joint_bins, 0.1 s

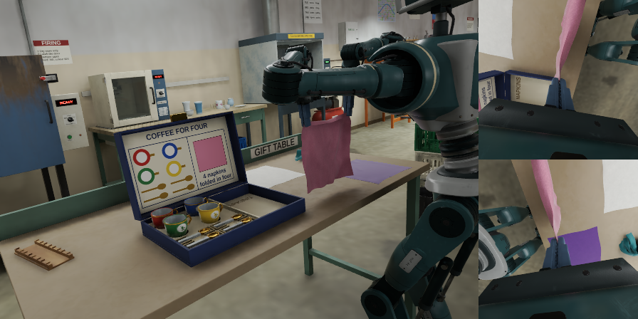R joints 110 19 -93 116 -73 78 11, 323 13 274, 2 12 -99, 100 -8 1, 2. L joints 97 68 -80 128 -74 95 -31, 338 234 273, 0 -12 -99, -100 7 0, 2. Torso joints 420. Base. Camera -376 1125 449, 75 -62 -24, -66 -75 -10

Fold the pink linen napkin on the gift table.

127 128 127 129 127 127 129 0 127 129 128 129 127 127 128 4 128 128 128 128
